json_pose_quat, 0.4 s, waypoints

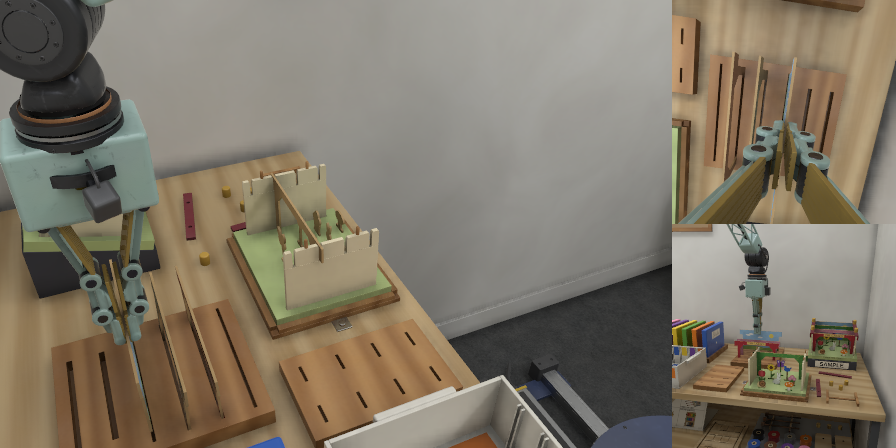R 940 -269 146, 1 0 -100, 100 0 1, 2. Base. Camera 921 273 639, -32 -74 -59, -92 40 1
{"arm": {"position": [0.940, -0.269, 0.146], "rotation": [0.002, 0.706, 0.708, 0.002], "gripper": 0.002}, "base": [0.000, 0.000, 0.000]}

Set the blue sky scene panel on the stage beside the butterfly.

{"arm": {"position": [0.912, -0.286, 0.227], "rotation": [0.000, 0.694, 0.720, 0.000], "gripper": 0.000}}
